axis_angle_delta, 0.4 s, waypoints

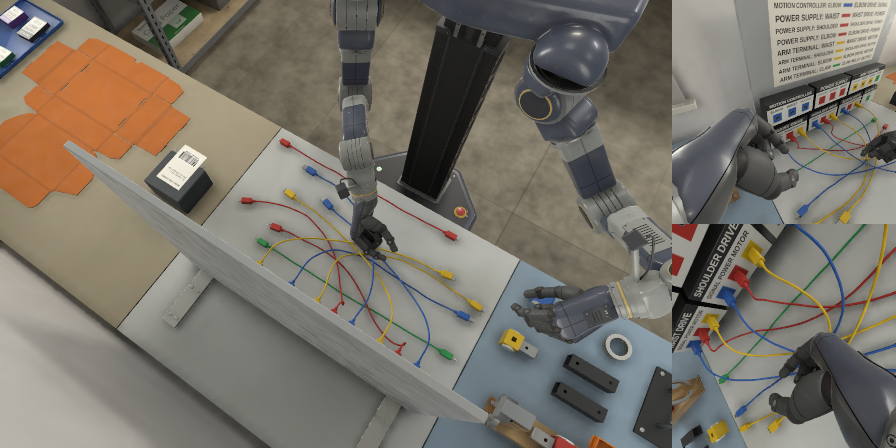R 415 82 96, 18 94 -30, 56 -35 -75, 12, tips 15 28 124, 15 66 125, 6 43 74, -10 40 66, -21 39 60. L 424 356 271, -3 -61 -79, -95 26 -17, 12, tips 14 -28 124, 15 -66 126, 6 -43 74, -10 -40 66, -22 -39 60. Base. Camera 739 180 1056, -31 -23 -92, -54 84 -3

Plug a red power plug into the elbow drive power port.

right position: -2.9 1.2 0.1; rotation: -0.55 -0.60 0.59 12.5; gripper: 1.2; thumb: 0.1 0.0 0.0; index: 0.0 -0.1 0.0; middle: 0.0 0.0 -0.1; ring: 0.0 0.0 -0.1; little: 0.0 0.0 0.0
left position: 0.0 0.0 0.0; gripper: 1.1; thumb: 0.0 0.1 -0.1; index: 0.0 0.0 0.0; middle: 0.0 0.0 0.0; ring: 0.0 0.0 0.0; little: 0.1 0.0 -0.1
base: 0.0 0.0 0.0
